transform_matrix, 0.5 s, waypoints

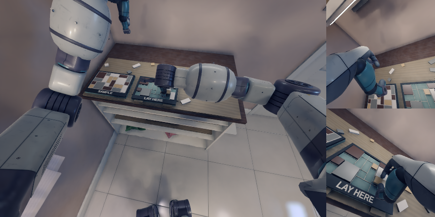R 688 -104 44, -1 -1 -100, 93 -36 0, 10, tips 24 36 133, 26 77 135, 9 55 79. L 837 48 336, 0 0 -100, -100 0 0, 33, tips 23 -22 138, 24 -95 140, 9 -54 93. Base. Camera 200 -11 615, 54 -9 -84, -16 -99 0
right matrix: 0.356 0.934 -0.007 0.688 0.934 -0.356 -0.006 -0.104 -0.008 -0.005 -1.000 0.044; gripper: 0.010; thumb: 0.024 0.036 0.133; index: 0.026 0.077 0.135; middle: 0.009 0.055 0.079
left matrix: 0.000 -1.000 0.000 0.837 -1.000 0.000 -0.002 0.048 0.002 0.000 -1.000 0.336; gripper: 0.033; thumb: 0.023 -0.022 0.138; index: 0.024 -0.095 0.140; middle: 0.009 -0.054 0.093
base: 0.000 0.000 0.000

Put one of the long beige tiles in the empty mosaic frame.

right matrix: 0.352 0.936 -0.006 0.688 0.936 -0.352 -0.005 -0.104 -0.007 -0.004 -1.000 0.034; gripper: 0.011; thumb: 0.024 0.035 0.133; index: 0.026 0.078 0.135; middle: 0.009 0.054 0.079
left index: 0.024 -0.094 0.140
